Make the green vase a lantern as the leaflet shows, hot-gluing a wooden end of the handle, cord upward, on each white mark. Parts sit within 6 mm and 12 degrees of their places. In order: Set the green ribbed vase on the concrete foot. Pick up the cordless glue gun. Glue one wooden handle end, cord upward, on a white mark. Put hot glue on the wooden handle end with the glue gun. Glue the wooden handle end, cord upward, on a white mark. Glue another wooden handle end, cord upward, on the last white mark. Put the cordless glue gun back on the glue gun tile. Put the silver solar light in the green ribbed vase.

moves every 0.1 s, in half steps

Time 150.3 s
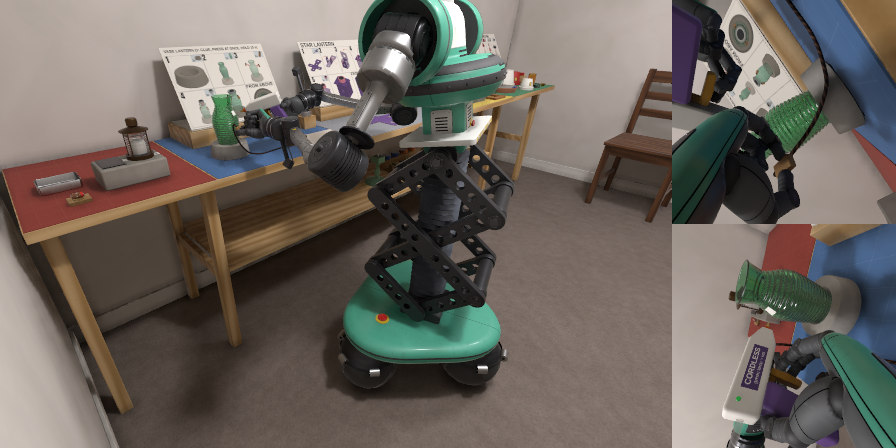C530 R444561552485490402411546509049t516515624i524578625m506579625r490541562l478540556e558569593 L419572528400507506493500400004t517467606i518441608m507455563r490457556l478458551e496560423

R481500496
R484504499
hold
hold
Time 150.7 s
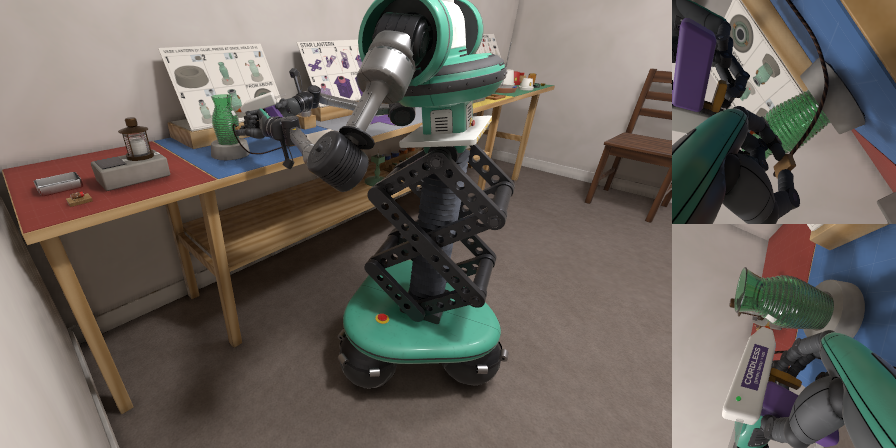C530 R441561551483488402412546510049t516515624i524578625m506579625r490541562l478540556e556569592 L419572528400507506493500400004t517467606i518441608m507455563r490457556l478458551e496560423

R500498500
hold
Rt501508500m499496500
Rt502515498i500494499m499493499
Rt502522497i499490499m500490498r500500498l500501498
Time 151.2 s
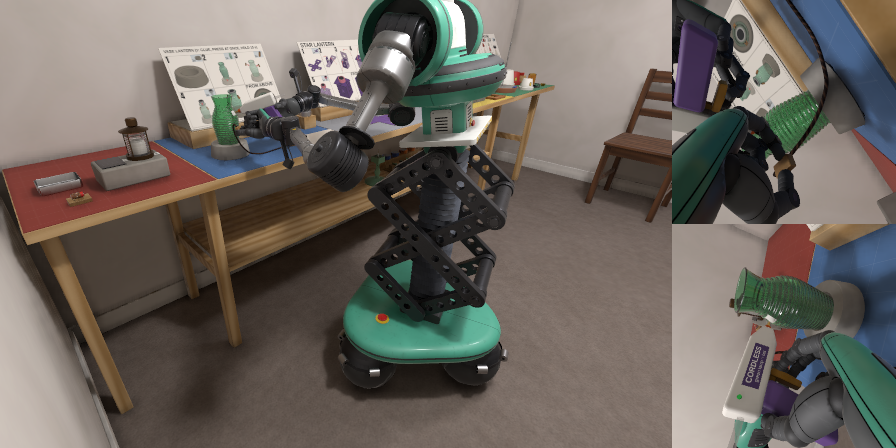C530 R441561551483488402412546510045t516517624i524578625m506578626r490541562l478540556e556569592 L419572528400507506493500400004t517467606i518441608m507455563r490457556l478458551e496560423

Rt502523495i499489498m500489497r500500497l501501498
Rt501520496i499489499m500489497l501501498
Ri499488498m500488497r500501497l500501498
Rl500500498
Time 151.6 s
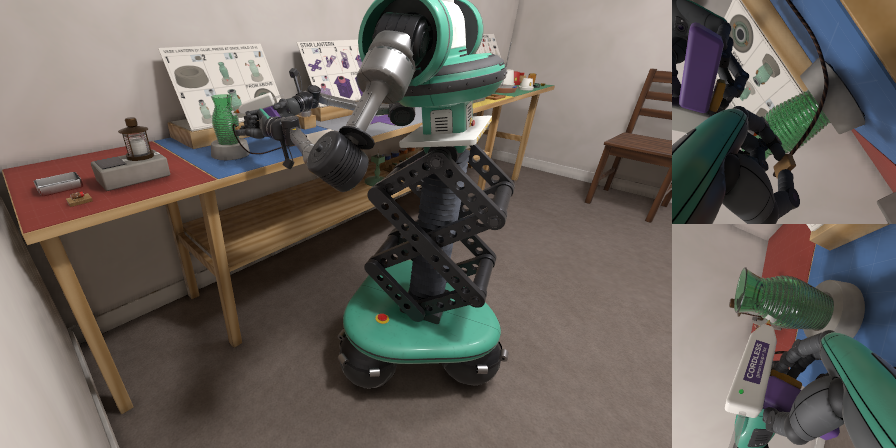C530 R441561551483488402412546510038t516522624i524575625m506575625r490542559l478541553e556569592 L419572528400507506493500400004t517467606i518441608m507455563r490457556l478458551e496560423

Ri499489498r500501497l500500498
hold
Rt500515497i499492499m500492498r500501498l500501499
Rt500511498i500494499m500494499l500501499
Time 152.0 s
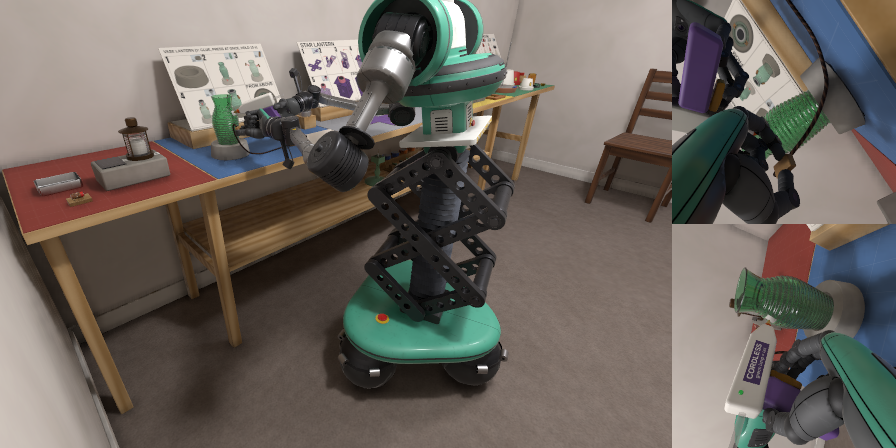C530 R441561551483488402412546510038t516521624i524575625m506575625r490543556l478541551e556569592 L419572528400507506493500400004t517467606i518441608m507455563r490457556l478458551e496560423

Rt500508498i500495499m500495499
Rt500506499i500496500m500496500
Rt500506499i500497500m500496499
Rt500506499i500498500m500497499r500500501l501499501
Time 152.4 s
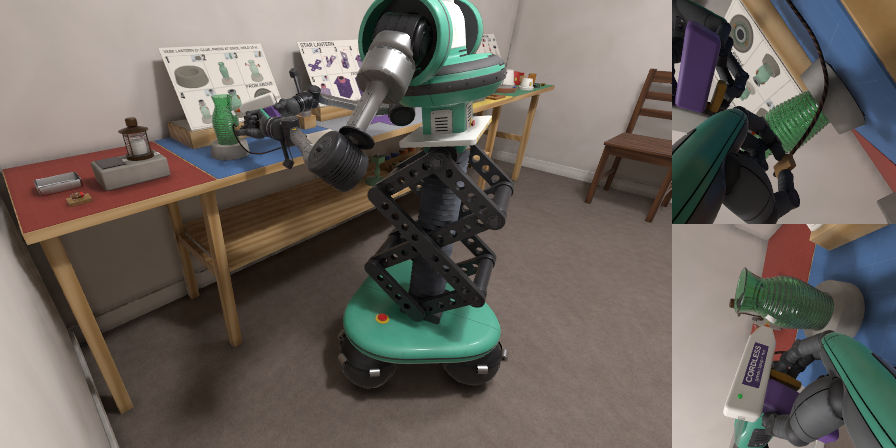C530 R441561551483488402412546510044t515518624i524576626m506577626r490543556l478542551e556569592 L419572528400507507493500400004t517467606i518441608m507455563r490457556l478458551e496560423

Rt500506499r500499502l501499502
Rr500499503l501499503
Rt501506499m500496499r500499503
R511494500l500499502
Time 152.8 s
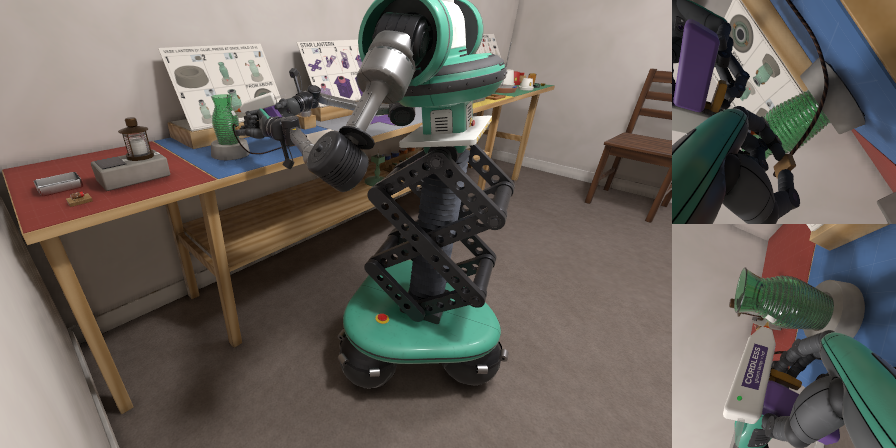C530 R441561551483488402412546510046t515516624i525577626m506578626r490542559l479541554e556569592 L419572528400507506493500400004t517467606i518441608m507455563r490457556l478458551e496560423

R534488499t501506500i499497500r500499502
R557484510500498500500l500500501
R573488530501494501500l500500501
R578494551504488501500r500500501 L507494510500504500500
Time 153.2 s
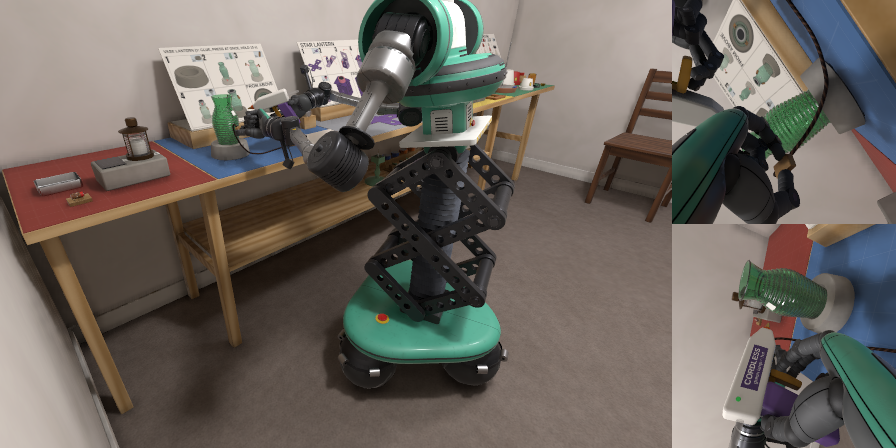C530 R453559555485490402411545509047t515515625i524578626m506578625r490541561l478540555e565570595 L419572528400507507493500400004t517467606i518441608m507455563r490457556l478458551e496560423

R576502568504482501500 L521486528500512503500
R570504577504480501500l501500501 L534474548500520503500
R569506581504480501500 L540464568500528503500
R569506581506478503500 L527458580500530503500
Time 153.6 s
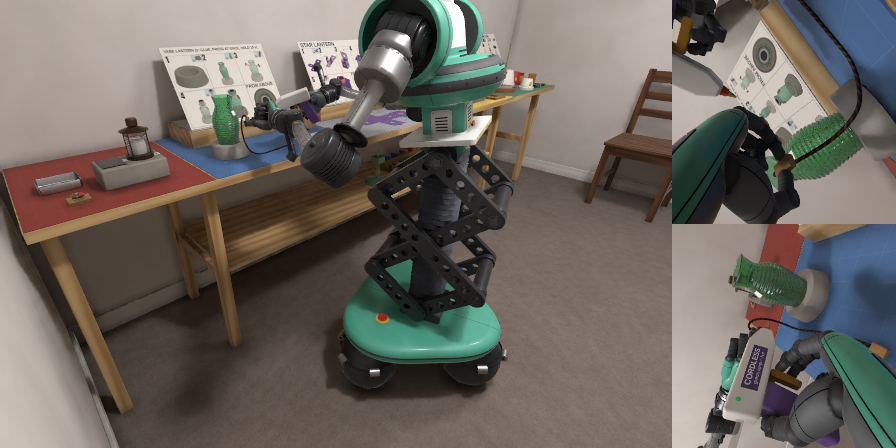C530 R468561570497493400411545499047t515515625i524578626m506578625r490541561l479540556e574568602 L426566540403505522478500403004t517467606i518441608m507455563r490457556l478458551e493559425

R570508580506478503500r500500501 L493460581500528503500
R570508580506480503500 L465464572500524503500
R569506581504480501500 L458470556500518503500
R569506581506480500500 L469480536500512500500
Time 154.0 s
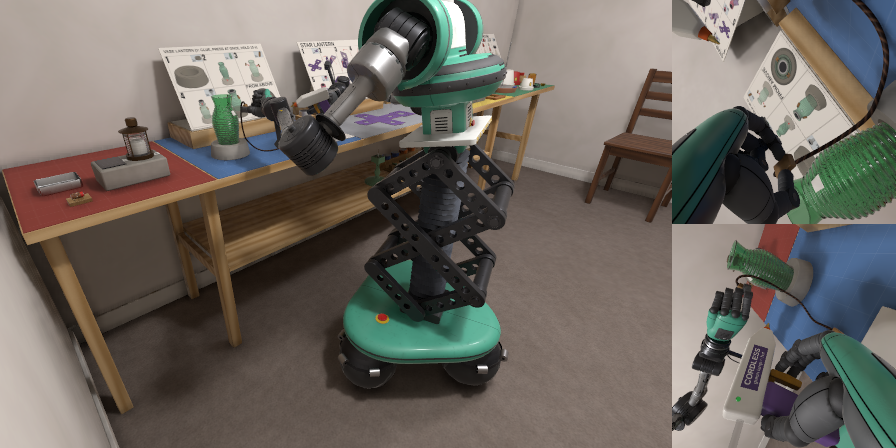C530 R483563587511498401411544489047t515515625i524578626m506578625r491541562l479540556e579563608 L420560555407503536464499407004t517467606i518441608m507455563r490457556l478458551e481555433

R570506580506478500500 L485490516
R572506578506480503500
R569504576506480503500
R562504569504482501500
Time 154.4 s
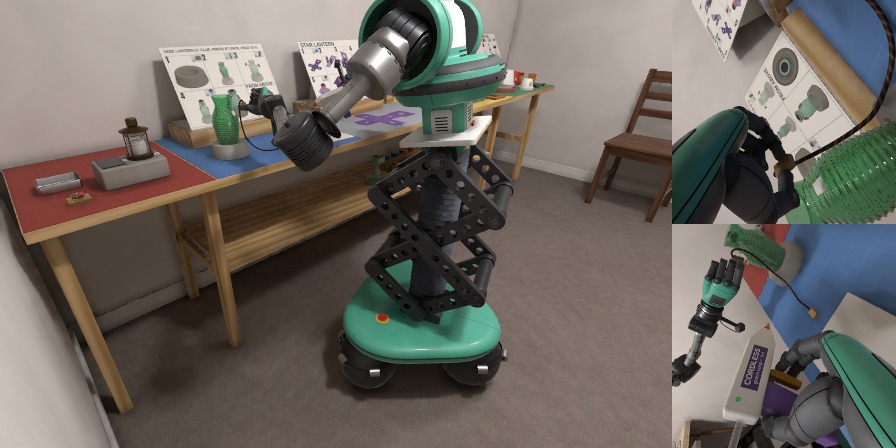C530 R498564602524502403413544479047t515515625i524578626m506578625r491541562l479540556e582558614 L419559556407503538462499407004t517467606i518441608m507455563r490457556l478458551e479554435

R547504555503486500500
R531502537501490501500
R515500517501494501500
hold
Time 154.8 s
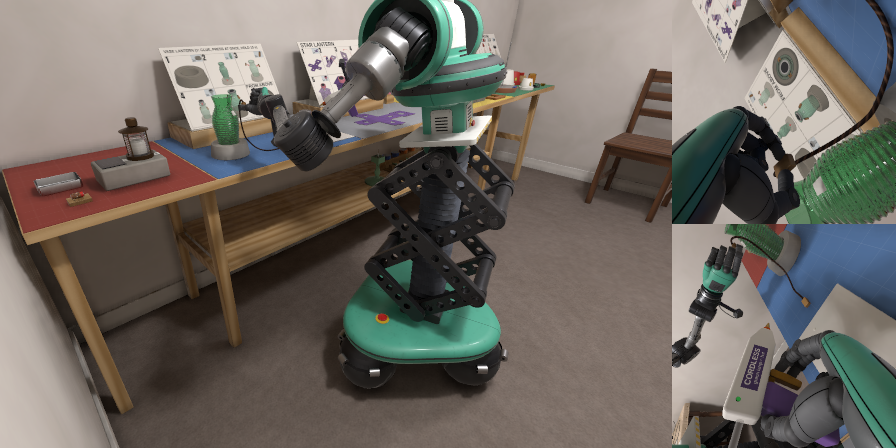C530 R503565609529504405414544475047t515515625i524578626m506578625r491541562l479540556e582555616 L419559556407503538462499407004t517467606i518441608m507455563r490457556l478458551e479553435

hold
hold
hold
hold
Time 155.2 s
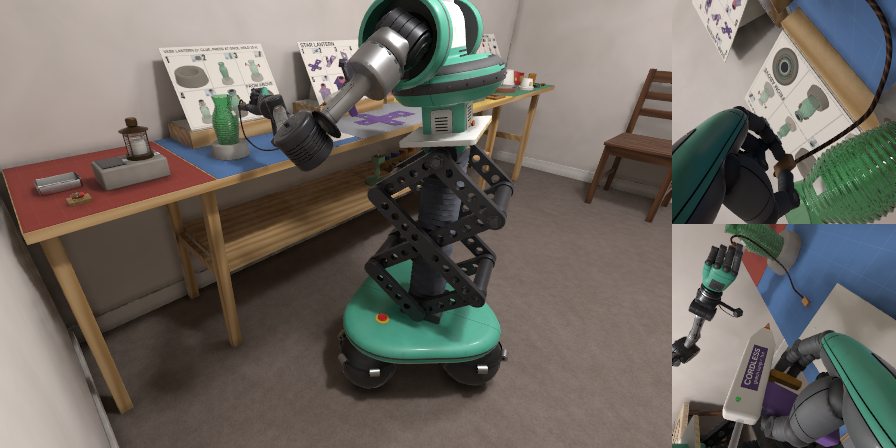C530 R503565609530504405414544475047t515515625i524578626m506578625r491541562l479540556e582555616 L419559556407503538462499407004t517467606i518441608m507455563r490457556l478458551e479553435

L486512500
L474522498499502501500
L473520485
L478508474
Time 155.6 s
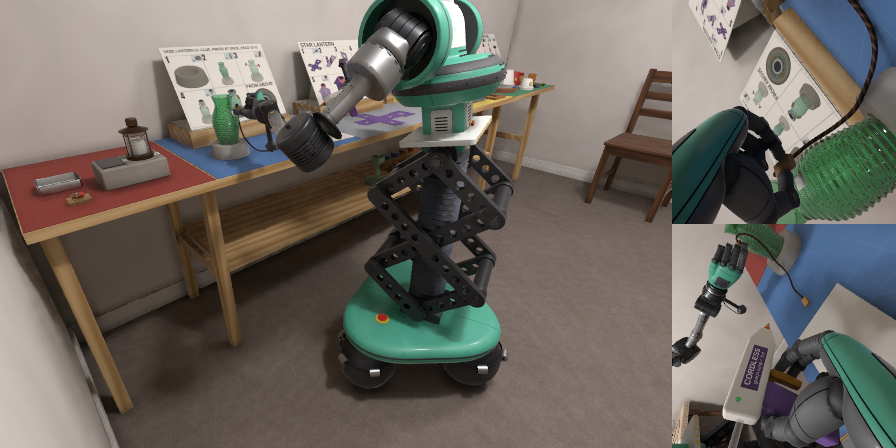C530 R503565609530504405414544475047t515515625i524578626m506578625r491541562l479540556e582555616 L415562554408503538461498408004t517467606i518441608m507455563r490457556l478458551e479554435

L482504475
L484502485
L487502496
L490500502
